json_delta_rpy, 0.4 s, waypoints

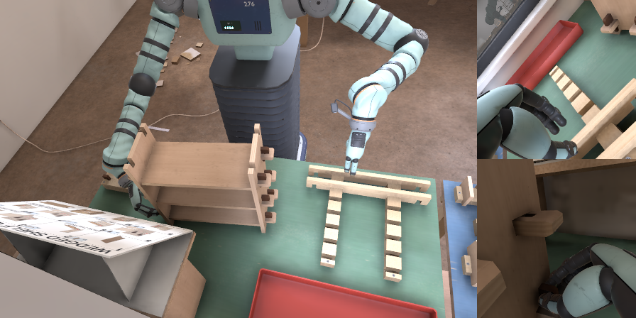R 654 -162 866, -4 78 -63, 100 7 2, 4, tips 14 31 104, 18 47 104, 4 47 104. L 458 372 916, 0 0 -100, -100 4 0, 20, tips 13 -23 105, 18 -56 105, 4 -55 105. Base. Camera 991 298 1692, -53 -26 -81, -23 96 -15

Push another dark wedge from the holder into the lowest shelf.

{"right": {"position": {"x": -0.5, "y": 1.5, "z": -10.3}, "rotation": {"roll": -0.6, "pitch": 0.4, "yaw": 0.1}, "grip": 0.08, "thumb": {"thumb_x": -0.1, "thumb_y": -1.4, "thumb_z": 0.1}, "index": {"index_x": 1.1, "index_y": 2.3, "index_z": 0.3}, "middle": {"middle_x": -0.2, "middle_y": 2.2, "middle_z": 1.0}}, "left": {"position": {"x": 0.7, "y": 0.1, "z": -0.8}, "rotation": {"roll": 0.2, "pitch": 0.1, "yaw": 0.0}, "grip": 0.24, "thumb": {"thumb_x": -0.1, "thumb_y": -0.3, "thumb_z": -0.5}, "index": {"index_x": 0.0, "index_y": -0.2, "index_z": 0.0}, "middle": {"middle_x": 0.0, "middle_y": -0.7, "middle_z": -0.7}}, "base": {"forward": 0.0, "left": -0.3, "turn_left": 0.0}}
